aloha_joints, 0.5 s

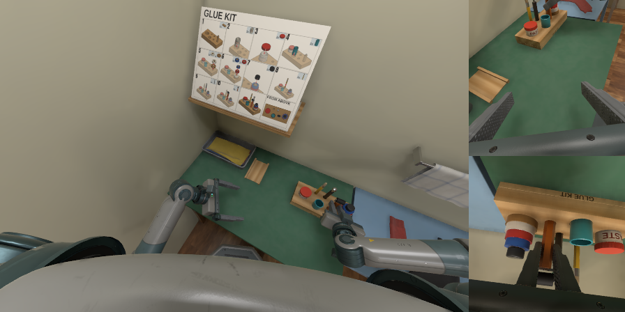R joints 37 65 -109 130 -28 -90 -56, 403 -415 95, 75 -32 -57, 39 92 0, 21. L joints -10 14 -17 128 50 -82 -49, 364 14 119, 15 -75 -65, -98 -19 0, 127. Torso joints 854. Base. Head 6 54. Camera 125 5 800, 58 6 -81, 10 -100 0
[-0.175, 0.240, -0.298, 2.229, 0.872, -1.425, -0.861, 0.99, 0.637, 1.136, -1.902, 2.269, -0.495, -1.572, -0.977, 0.16, 0.854, 0.000, 0.000, 0.000, 0.099, 0.947]

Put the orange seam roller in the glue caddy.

[-0.175, 0.240, -0.298, 2.229, 0.872, -1.425, -0.861, 0.99, 0.624, 1.121, -1.901, 2.238, -0.501, -1.563, -0.962, 0.12, 0.854, 0.000, 0.000, 0.000, 0.099, 0.947]
